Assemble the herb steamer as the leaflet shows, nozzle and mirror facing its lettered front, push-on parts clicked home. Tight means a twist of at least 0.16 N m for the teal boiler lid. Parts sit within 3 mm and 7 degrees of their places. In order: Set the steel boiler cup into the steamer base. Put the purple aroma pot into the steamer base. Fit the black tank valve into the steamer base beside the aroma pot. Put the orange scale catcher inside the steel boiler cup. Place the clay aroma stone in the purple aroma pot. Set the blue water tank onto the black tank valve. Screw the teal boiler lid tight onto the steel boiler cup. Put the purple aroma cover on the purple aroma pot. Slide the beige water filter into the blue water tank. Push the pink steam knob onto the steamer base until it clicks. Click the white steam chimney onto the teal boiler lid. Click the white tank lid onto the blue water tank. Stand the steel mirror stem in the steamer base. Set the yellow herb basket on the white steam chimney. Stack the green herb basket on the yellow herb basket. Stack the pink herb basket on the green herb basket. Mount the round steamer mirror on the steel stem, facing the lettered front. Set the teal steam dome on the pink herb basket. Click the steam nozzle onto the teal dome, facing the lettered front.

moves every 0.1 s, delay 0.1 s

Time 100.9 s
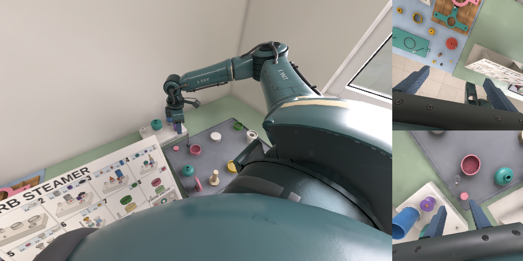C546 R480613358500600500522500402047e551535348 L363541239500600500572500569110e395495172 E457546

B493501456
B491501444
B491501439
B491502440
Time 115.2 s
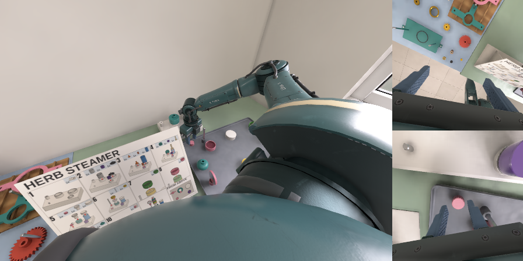C546 R494639361500600500564500577040e558546346 L363541239500600500572500569110e396495172 E457546

R500516501
R500513500
R500507500
hold
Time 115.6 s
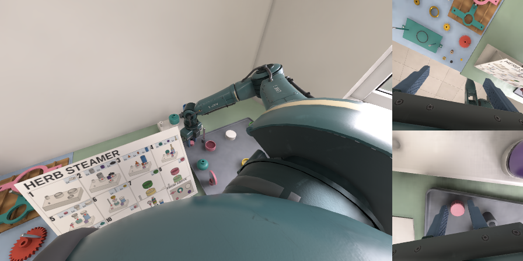C546 R495645361500600500564500577040e555549346 L363541239500600500572500569110e396495172 E457546

hold
R500500500500500500479
hold
hold
hold
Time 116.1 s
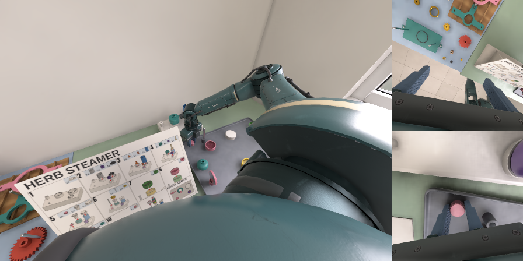C546 R495645361500600500564500577027e555549346 L363541239500600500572500569110e395495172 E457546

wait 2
R499500500500500500491
hold
R500500500
hold
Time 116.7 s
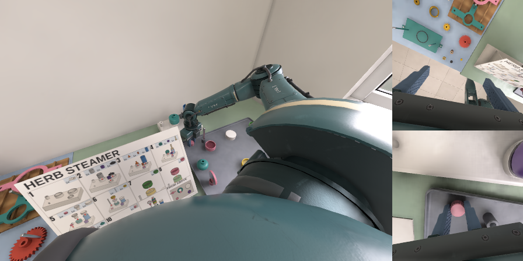C546 R494645361500600500564500577026e555549346 L363541239500600500572500569110e395495172 E457546

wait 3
R497493499
R492485499
R484477500500501500500
R476472503500502500500e485487504
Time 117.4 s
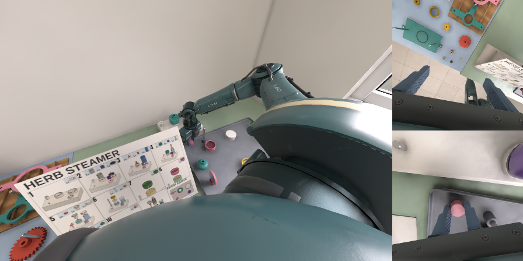C546 R492641361500600500564500577026e554547347 L363541239500600500572500569110e395495172 E457546

R468470508500503500500e476487505
R462471513500503500500
R462480514500503500500
R465489515500502500500
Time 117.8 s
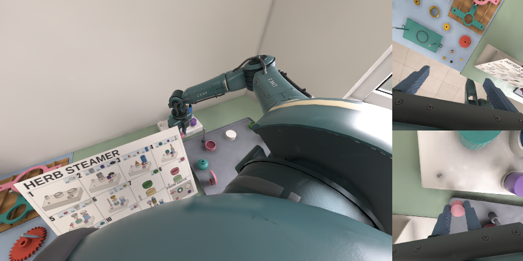C546 R480629364500600500567500574026e546543348 L363540239500600500572500569110e396495172 E457546

R472497513
R479501510500501500500
R488501506
hold
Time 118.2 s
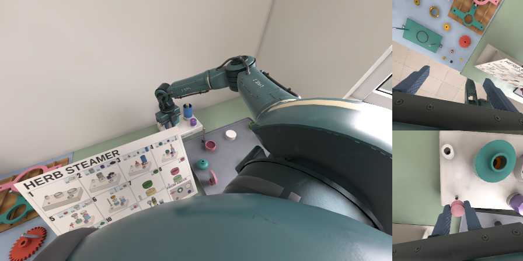C546 R467627370500600499569500573026e533544348 L363540239500600500572500569110e396495172 E457546

hold
hold
hold
hold
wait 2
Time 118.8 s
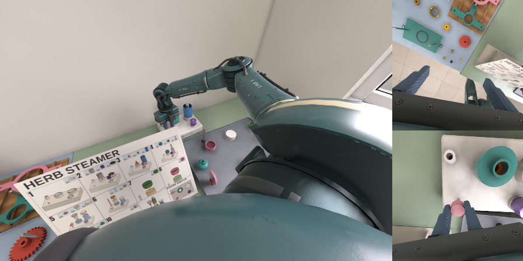C546 R466627370500600500569500572026e532544348 L363540239500600500572500569110e396495172 E457546

R501500501
hold
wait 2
R501507500500500501500
R501513500
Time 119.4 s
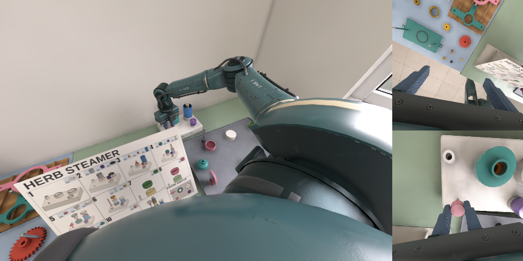C546 R466627370500600500569500572026e532544348 L363540239500600500572500569110e396495172 E457546

R501514501501500501500
R500510501
R500506500
hold
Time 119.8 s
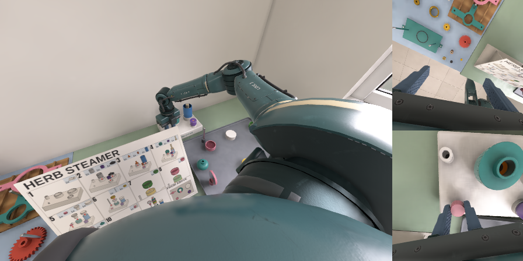C546 R466632371499600501569500572027e532547348 L363540239500600500572500569110e395495172 E457546

hold
R499502500
R498501500
hold
R499501499
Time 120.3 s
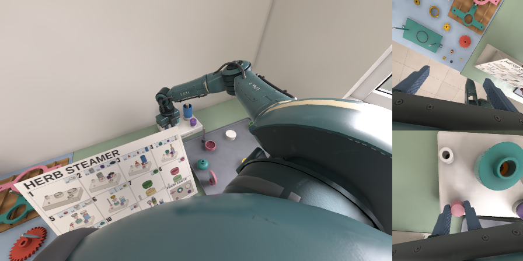C546 R466632371499600501569500572026e531547348 L363540239500600500572500569110e395495172 E457546

R500500499
R501500499
R501500500
R500501500
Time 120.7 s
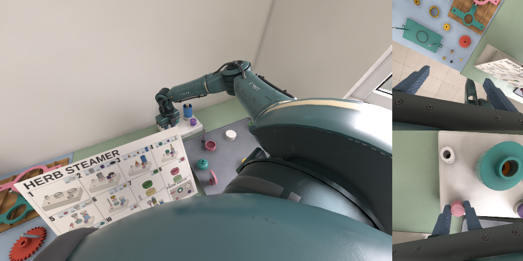C546 R466632370499600501569500573026e532547348 L363540239500600500572500569110e396495172 E457546

hold
R500501500
hold
hold
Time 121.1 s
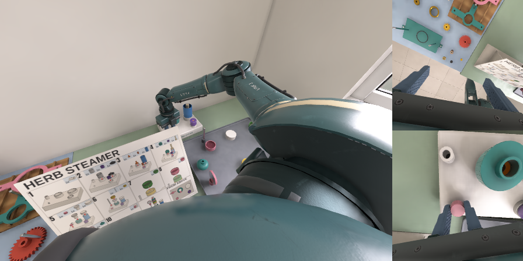C546 R466633370499600501569501573026e532547348 L363540239500600500572500569110e396495172 E457546

R500504500
R500507500500500500510
R501505500
R501502500
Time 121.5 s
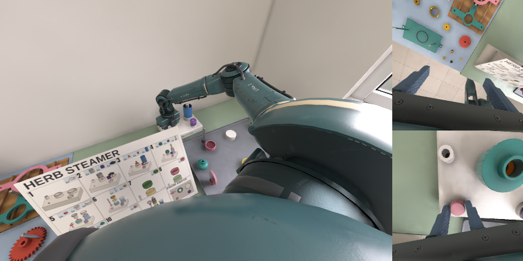C546 R466635370499600501569500573036e531548348 L363540239500600500572500569110e396495172 E457546

hold
R500499500
R499491500
R499483500
R500487500
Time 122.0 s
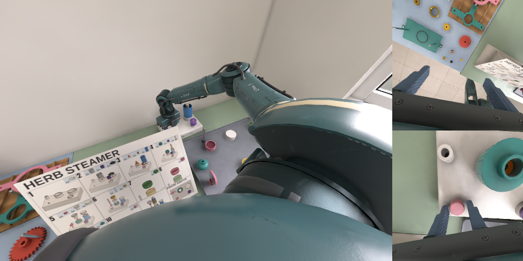C546 R466633370499600501569500573036e532547348 L363540239500600500572500569110e396495172 E457546

R500495500
hold
hold
R501500500500500500476
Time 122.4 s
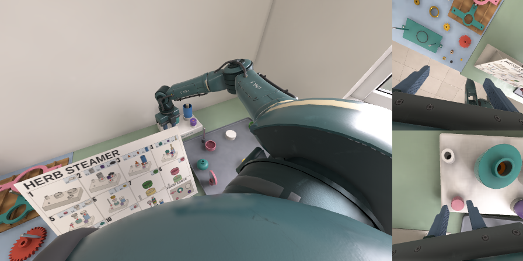C546 R466630370499600501569501573036e532546348 L363540239500600500572500569110e396495172 E457546

hold
hold
hold
R500501500
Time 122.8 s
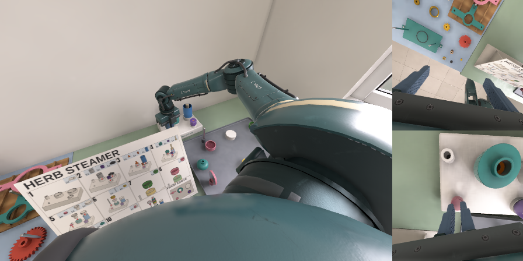C546 R466630370499600501569501573012e533546348 L363540239500600500572500569110e396495172 E457546

R500503500
R499507500
R499509500
R500510500
